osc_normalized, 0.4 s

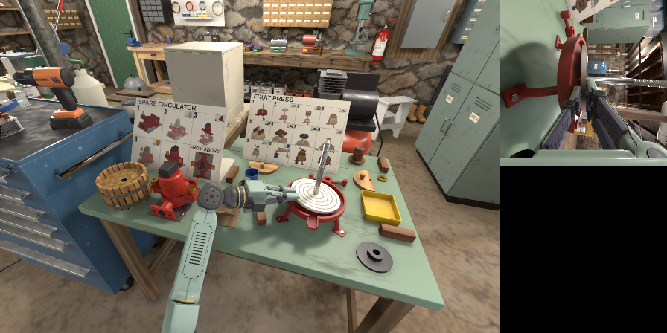R 742 106 105, 59 -79 -19, 11 -16 98, 7. Base. Camera 237 33 564, 75 31 -58, 38 -92 0

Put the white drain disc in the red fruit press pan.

[-0.001, 0.003, 0.022, 0.100, 0.084, 0.000, 0.71, 0.000, 0.000, 0.000]
